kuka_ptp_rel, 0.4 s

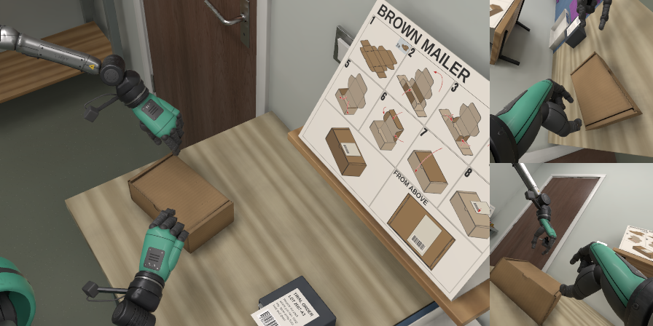R joints -18 70 -3 136 95 19 -38, 461 -156 950, 71 48 -51, 45 24 86, 32, tips 15 14 125, 15 78 126, 6 43 74, -10 41 66, -21 39 60. L joints 130 25 -131 84 -37 34 125, 597 34 950, 23 5 -97, -18 98 1, 24, tips 15 -19 124, 16 -73 125, 6 -44 74, -10 -40 66, -21 -39 60. Torso joints 211. Base. Camera 33 -893 2083, 44 51 -74, 75 -66 -1

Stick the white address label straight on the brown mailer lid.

R: PTP_REL {A1 -26.54, A2 -9.49, A3 23.11, A4 -0.32, A5 -17.40, A6 3.59, A7 21.38}
R: GRIP(20.0)
R: SET_thumb({thumb_x 0.0, thumb_y 3.2, thumb_z -0.4})
R: SET_index({index_x 0.0, index_y -4.9, index_z -0.5})
L: PTP_REL {A1 -0.28, A2 -0.09, A3 0.05, A4 -0.25, A5 0.04, A6 0.03, A7 -0.14}
L: GRIP(25.0)
L: SET_thumb({thumb_x 0.1, thumb_y 1.2, thumb_z 0.1})
L: SET_index({index_x 0.1, index_y -1.1, index_z 0.0})
L: SET_middle({middle_x 0.3, middle_y 0.2, middle_z 0.9})
